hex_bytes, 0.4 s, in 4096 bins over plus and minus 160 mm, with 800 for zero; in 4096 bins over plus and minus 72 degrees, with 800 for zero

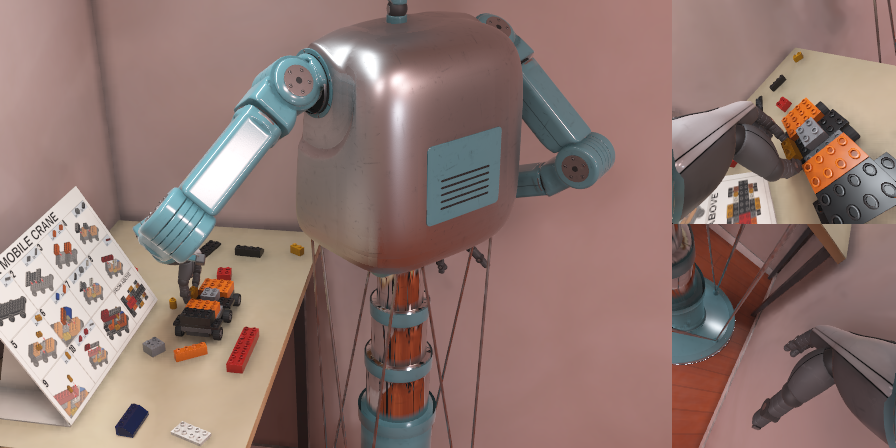R 292 994 1750, 41 91 -4, -78 38 50, 96, tips 15 -12 123, 21 106 124, 4 106 125. L -312 927 1530, -1 100 1, -19 1 -98, 19, tips 16 -24 124, 16 -70 125, 6 -45 62. Base. Camera 982, 0 45 89, 100 1 0

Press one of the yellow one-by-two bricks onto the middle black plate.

8008008008008008000008008008008008008008008008007F98036FD800800800BDC7F182D7FF8007CD800800811870800800800
